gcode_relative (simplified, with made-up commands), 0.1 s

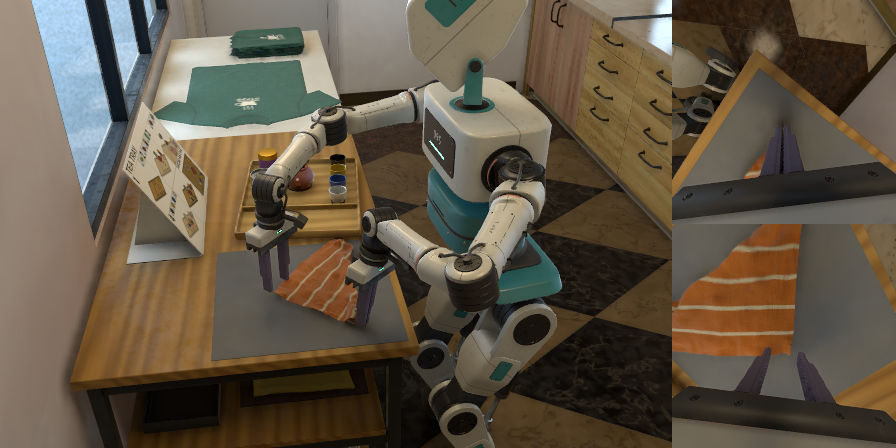R 551 13 860, 1 0 -100, 77 64 0, 48. L 378 186 845, 16 -2 -99, 76 64 11, 2. Base. Camera 663 1369 1872, -16 -83 -53, -98 21 -3

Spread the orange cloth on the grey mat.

T1 G91 G1 X-0.4 Y2.1 Z-2.1
T2 G91 G1 X0.0 Y0.0 Z0.0 A0.0 B0.0 C0.0 S3.1
